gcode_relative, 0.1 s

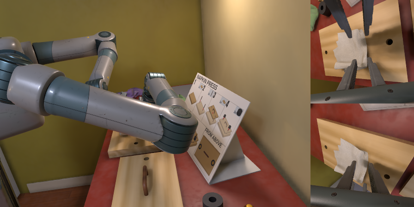R 510 -56 91, -4 53 -84, -45 -77 -46, 36. L 432 -10 91, 40 28 -87, -45 -77 -45, 31. Base. Camera 71 -948 565, 47 81 -36, 83 -54 -14

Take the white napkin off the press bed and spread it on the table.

T1 G91 G1 X0.0 Y-7.2 Z11.0 A-1.5 B-0.1 C0.8 S42.0
T2 G91 G1 X4.0 Y4.0 Z9.2 A-1.4 B1.6 C1.4 S30.5
